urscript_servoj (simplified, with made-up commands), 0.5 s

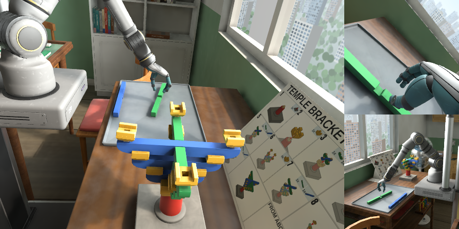R joints -49 34 -11 115 -74 23 119, 451 222 72, 0 0 -100, 98 -18 0, 27, tips 13 20 104, 20 59 105, 6 59 105. Torso joints 588. Base. Camera 398 -684 493, 11 85 -51, 99 -7 10
servoj([-0.8479, 0.5986, -0.1912, 2.0037, -1.2931, 0.3955, 2.0757])
rq_move(170)
set_thumb([0.013, 0.020, 0.104])
set_index([0.020, 0.059, 0.105])
set_middle([0.006, 0.059, 0.105])
set_torso([0.588])
set_base([0.000, 0.000, 0.0000])

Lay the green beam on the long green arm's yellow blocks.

servoj([-0.9104, 0.7392, -0.2592, 1.9650, -1.4451, 0.3329, 2.2973])
rq_move(196)
set_thumb([0.013, 0.024, 0.104])
set_index([0.020, 0.055, 0.105])
set_middle([0.006, 0.054, 0.105])
set_base([0.000, 0.000, 0.0001])
